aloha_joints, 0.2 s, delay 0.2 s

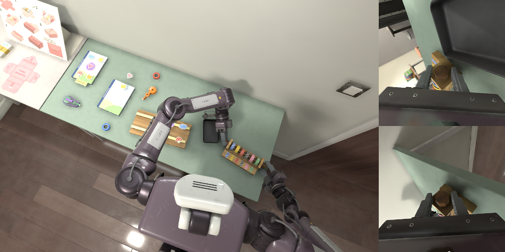R joints 49 106 -111 135 18 -2 -6, 355 -278 45, 71 41 -57, -68 16 -72, 39. L joints 84 0 -117 51 -73 67 52, 415 -53 44, -70 -42 -57, 68 -16 -72, 39. Torso joints 691. Base. Camera 81 33 1151, 30 10 -95, 33 -94 1
[1.472, -0.008, -2.045, 0.888, -1.270, 1.165, 0.901, 0.36, 0.855, 1.845, -1.933, 2.350, 0.308, -0.039, -0.097, 0.36, 0.691, 0.000, 0.000, 0.000]

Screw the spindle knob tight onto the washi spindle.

[1.468, 0.027, -1.992, 0.934, -1.265, 1.086, 0.909, 0.18, 0.862, 1.859, -1.902, 2.360, 0.241, -0.049, -0.046, 0.16, 0.691, 0.000, 0.000, 0.000]
